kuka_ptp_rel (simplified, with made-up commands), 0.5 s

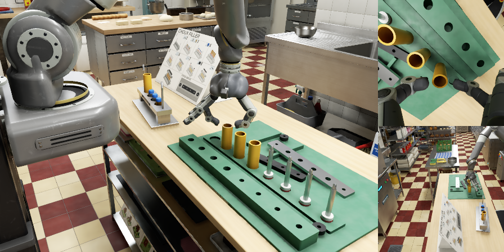R joints 17 43 32 113 -50 41 -101, 549 79 934, 0 0 -100, -66 75 0, 47, tips 0 -36 157, 30 123 159, 0 34 160, -30 124 157. Torso joints 868. Base. Camera -19 -650 1375, 46 78 -44, 86 -51 0

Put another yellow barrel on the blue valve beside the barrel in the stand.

PTP_REL {A1 -1.13, A2 1.78, A3 -1.50, A4 -0.15, A5 -1.06, A6 -2.03, A7 1.89}
GRIP(47.1)
